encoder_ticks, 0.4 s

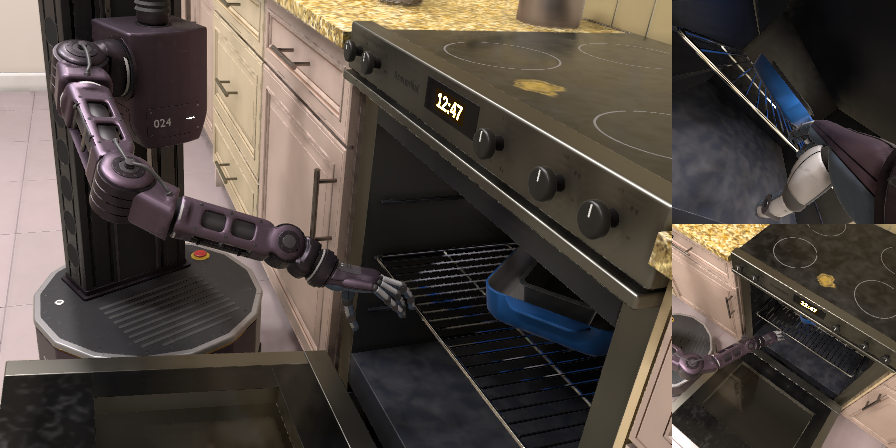R joints 70 19 -95 70 -148 15 -143, 639 63 -10, 40 22 -89, 56 71 43, 81, tips 13 -1 105, 17 97 100, 3 99 100, -10 81 102, -24 81 89. Torso joints 293. Camera 1268 -698 638, -63 64 -44, 68 72 8
2849,2264,968,2840,369,2215,425,81,13,-1,105,17,97,100,3,99,100,-10,81,102,-24,81,89,293

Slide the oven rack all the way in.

2853,2445,977,3039,357,2237,426,71,13,-2,105,18,81,105,3,80,105,-10,81,102,-24,82,89,293
